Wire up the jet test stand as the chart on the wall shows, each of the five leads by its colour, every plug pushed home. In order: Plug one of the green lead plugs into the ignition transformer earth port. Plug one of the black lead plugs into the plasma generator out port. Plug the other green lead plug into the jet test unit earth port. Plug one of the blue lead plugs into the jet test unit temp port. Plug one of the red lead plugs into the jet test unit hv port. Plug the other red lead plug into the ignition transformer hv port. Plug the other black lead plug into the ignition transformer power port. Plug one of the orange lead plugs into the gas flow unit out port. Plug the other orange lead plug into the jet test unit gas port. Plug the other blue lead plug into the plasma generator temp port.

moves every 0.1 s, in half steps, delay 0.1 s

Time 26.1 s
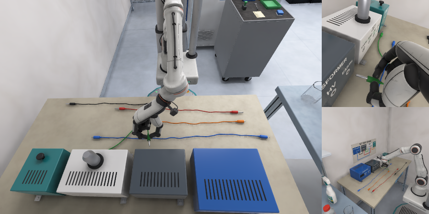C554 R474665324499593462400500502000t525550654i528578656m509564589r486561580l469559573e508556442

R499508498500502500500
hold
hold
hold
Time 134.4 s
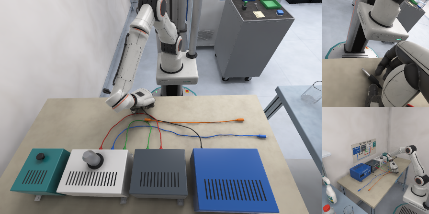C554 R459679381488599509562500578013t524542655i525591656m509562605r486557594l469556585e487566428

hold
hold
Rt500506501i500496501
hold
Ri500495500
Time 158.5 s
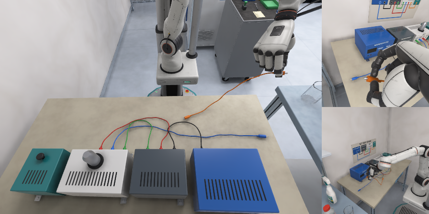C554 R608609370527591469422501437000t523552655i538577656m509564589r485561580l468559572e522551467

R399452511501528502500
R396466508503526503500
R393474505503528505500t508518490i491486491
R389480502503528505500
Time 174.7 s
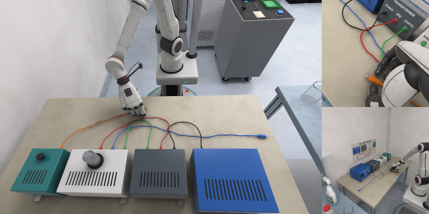C554 R461679376514599504533500405010t524544654i525589656m509562605r486557594l470555585e493552460

Ri500495500
Rt500502500i500495500
hold
Rt500502501i501496501
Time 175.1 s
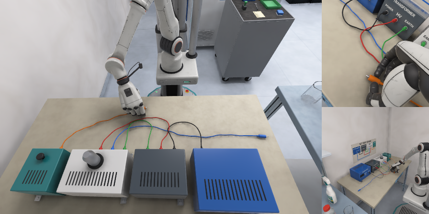C554 R461679376514599504533500405003t525549654i525583656m509562605r486557594l470555585e492552460

Rt500503501i501496501
Rt500498500i500500501
Rt500500499i500499499m500500499r500500499l501500499
Rt500501499i500498498m500500496r500500496l501500496
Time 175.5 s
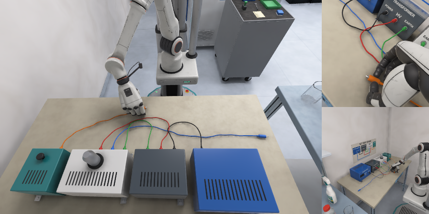C554 R461679376514599504533500405002t525548654i526582657m509562605r486557594l470555584e493552460

Rt500503499i500497499m500500495
Rm500500495r500500496l501500496
R500502500504500493500m500500496r500500496l500501497
R498502499508500477500m500500496r500500496l500501497
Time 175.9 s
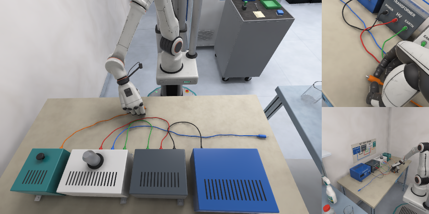C554 R461679376515599505533500405001t524549654i526581656m509562599r486557588l470556579e492552459

R498502499512500466500
R496504501513500462500m500501497r499501497l500501498
R498500501511500470500
R499492502506500485500
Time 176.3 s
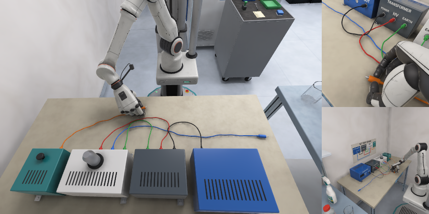C554 R461679376538591513533500406001t524549654i526581656m509563595r486558584l469557576e481557451

R502490501r500502499
hold
hold
R499498502
Rt501503500
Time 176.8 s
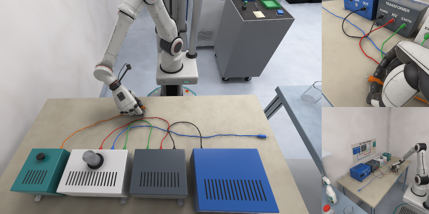C554 R462678376540591514533500406002t524549654i526581656m509563594r486559584l469557576e480557451

hold
hold
hold
hold
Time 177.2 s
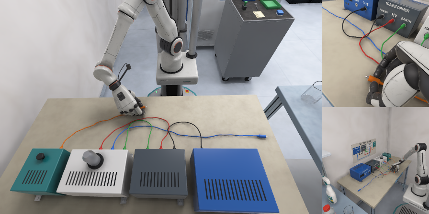C554 R462678376540591514533500406001t525549655i526581656m509563594r486559584l469557576e480557451

hold
R500478500500506500500t501505498i501496498
R498458499502512501500t501511495i502490495r500500501
R493448496504522501500t502517492i503485492m500500499r500500499l501501499
R486448490506532502500t502518491i503483491m500500497r500501498l500501498
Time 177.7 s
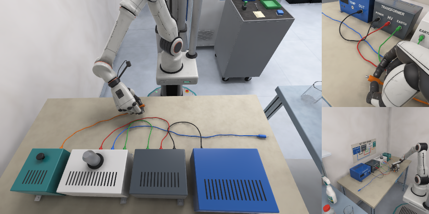C554 R461671376541591511523502403000t525551654i526580656m509563594r486559584l469558576e485554455

R478452483506536502500t502518491m500501496r499501497l500501497
R471458477508536502500i503483491r499501497
R464466473508536502500m500501498l500501498
R461472470505536504500r500501498
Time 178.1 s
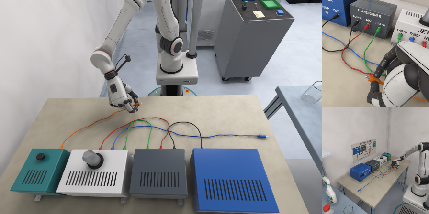C554 R454662370543590505496507400000t524551654i526580656m509564590r485560580l469559573e491552460

R461480470506536502500
R459484468506538502500
R457490467506538502500
R457492467506536502500
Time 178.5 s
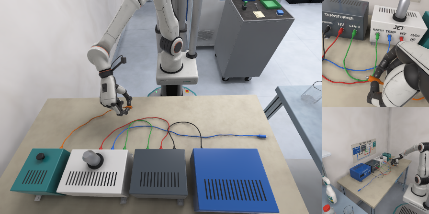C554 R445658363543590497468512406000t524551654i526580656m509564590r486561579l468559572e492552460

R457494467506536502500
R457496467506538502500
R457498467506538500500
R457500467506536500500
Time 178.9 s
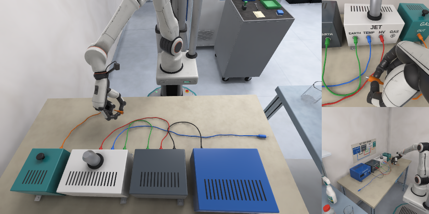C554 R436657355543590490444517419000t524551654i526580656m509564590r486561579l468559572e490553458

R457500467506536500500
R457500467504536499500
R457500467504538499500
R459502468506538500500
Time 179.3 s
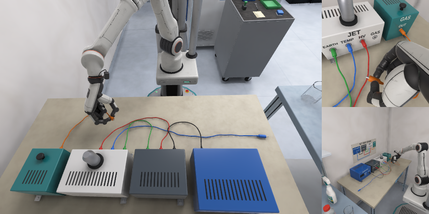C554 R426657347541589482424522438000t524551654i526580656m509564590r486561579l468559572e487554453

R459502468504536499500
R458504465505536497500
R460504466505538497500
R462506464505536497500
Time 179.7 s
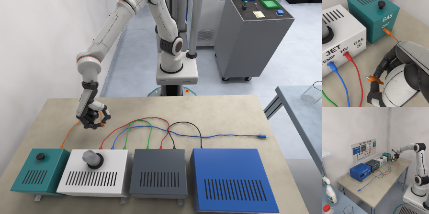C554 R417658339538589474411527462000t524551654i526580656m509564590r486561579l468559572e483557447

R462508464503536497500
R467514464503536497500
R475520462503538497500
R482528462503536497500t504518491i503484491m500500499
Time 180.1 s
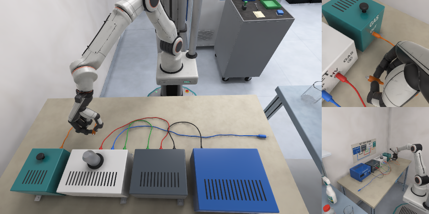C554 R409660330534588465406532489000t524551654i526580656m509564590r486561579l468559572e479562439

R492534469501526496500
R499532481501516498500
R502518492500508500500
hold
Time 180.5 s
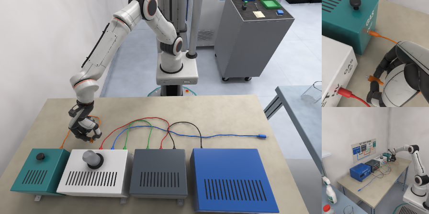C554 R408667325531587462406534502000t525551654i526580656m509564589r486561579l468559572e477566433

hold
hold
R499498489508500500500
R497498474516500501500
R494498463521498500500
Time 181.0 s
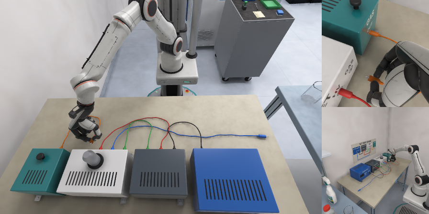C554 R407667323531588465406534504000t525551654i526580656m509564589r486561579l468559572e476569429

R494498461523498500500
R498498470515500500500
R501498482506500500500
R500496492
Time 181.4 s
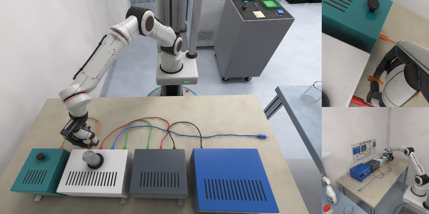C554 R406667317531592477406534508000t525551654i526580656m509564589r486561579l468559572e473578420

hold
hold
hold
hold
hold
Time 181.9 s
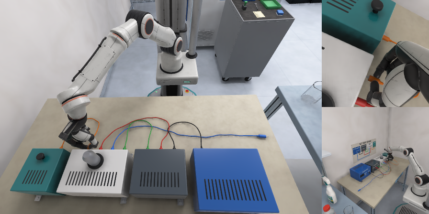C554 R406667316531592477406533508000t525551654i526580656m509564589r486561579l468559572e472579419

R501496502
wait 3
R502498499
R502498494
R502498492
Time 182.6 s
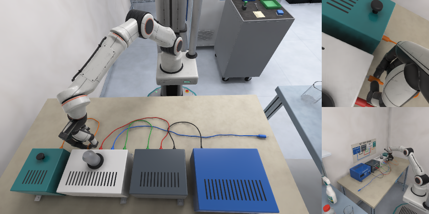C554 R406667316531592477406534508000t525551654i526580656m509564589r486561579l468559572e472579419

R502498494
R502498494
R500498492
hold
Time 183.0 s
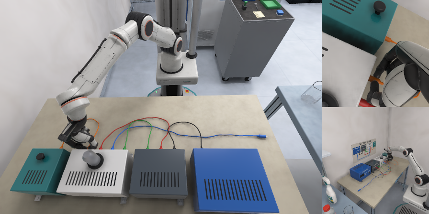C554 R406667314531592477406534508000t524551654i526580656m509564589r486561579l468559572e472580418

R501496496
hold
hold
R505498495
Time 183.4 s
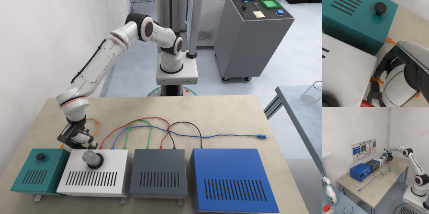C554 R406667314531592477406534508000t524551654i526580656m509564589r486561579l468559572e472581417

R507498491
R508498488
R506498485
R507498483
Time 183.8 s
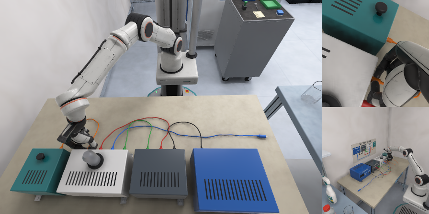C554 R406667313531592477406534508000t523552654i526580656m509564589r486561579l468559572e472582417

R507498483
R505498489491502502500
R507498490485504502500t504517492i504483491
R507500491481504501500
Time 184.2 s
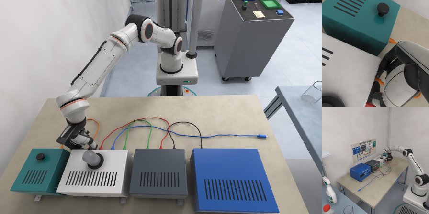C554 R406667312530591473406534508000t522552654i527580656m509564589r486561579l468559572e473579418

R506500493483504501500
R509492484489500503500
R508488479495494505500i492486491
hold
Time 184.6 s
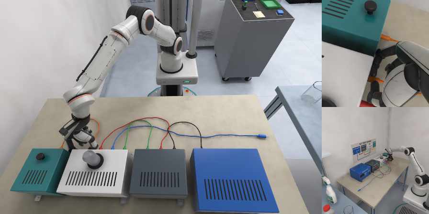C554 R406668312529588462407535512000t523552654i537578657m509564589r486561579l468559572e474576422

R508492486
Ri503482490
hold
hold
